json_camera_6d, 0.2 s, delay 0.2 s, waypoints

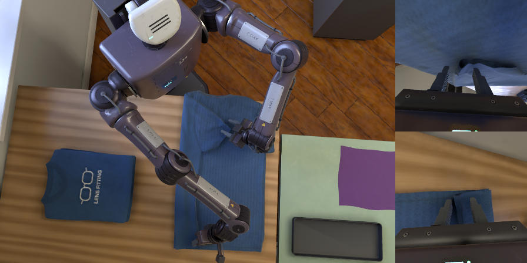R 8 447 1187, -45 51 74, -88 -10 -47, 36. L 128 -19 1262, -55 -28 78, -58 81 -12, 46. Base. Camera 2074, 1 -14 -99
{"right": {"position": [0.008, 0.447, 1.187], "rotation": [0.160, 0.856, -0.491, -0.878, -0.104, -0.467], "gripper": 0.036}, "left": {"position": [0.128, -0.019, 1.262], "rotation": [0.598, 0.522, 0.609, -0.581, 0.805, -0.121], "gripper": 0.046}, "base": [0.000, 0.000, 0.000]}

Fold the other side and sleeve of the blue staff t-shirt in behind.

{"right": {"position": [0.021, 0.441, 1.155], "rotation": [0.156, 0.854, -0.496, -0.880, -0.108, -0.462], "gripper": 0.036}, "left": {"position": [0.148, -0.013, 1.226], "rotation": [0.597, 0.524, 0.607, -0.582, 0.804, -0.121], "gripper": 0.046}, "base": [0.000, 0.000, 0.000]}
